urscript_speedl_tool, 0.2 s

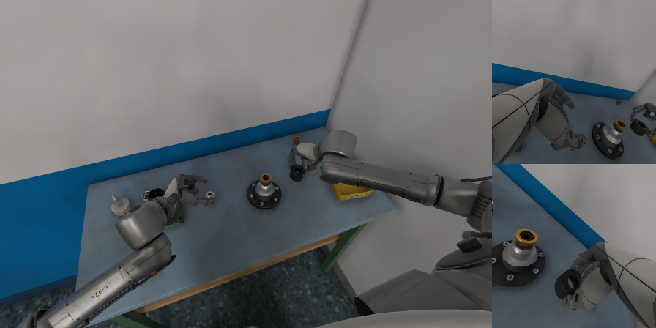R 192 648 546, 0 100 -1, -49 0 87, 46, tips 13 18 134, 26 80 135, 7 80 136, -11 46 60. L -118 570 405, 73 59 33, 41 0 -91, 37, tips 13 -14 134, 16 -88 135, 7 -47 80, -11 -43 71. Base. Head -20 48. Camera 738, 0 75 67, 100 0 0

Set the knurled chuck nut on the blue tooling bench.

speedl(in_tool([-0.018, -0.004, 0.126, -0.04, 0.02, 0.48]), a=5) # right
rq_move(179) # right
set_thumb([0.000, 0.000, 0.000]) # right
set_index([0.000, 0.000, 0.000]) # right
set_middle([0.000, 0.000, 0.000]) # right
set_ring([0.000, 0.000, 0.000]) # right
speedl(in_tool([0.088, -0.025, 0.211, -0.19, 0.00, 0.13]), a=5) # left
rq_move(164) # left
set_thumb([0.000, 0.000, 0.000]) # left
set_index([0.000, 0.000, 0.000]) # left
set_middle([0.000, 0.000, 0.000]) # left
set_ring([0.000, 0.000, 0.000]) # left
set_base([0.000, 0.000, 0.00])
set_head([0.00, 0.00])
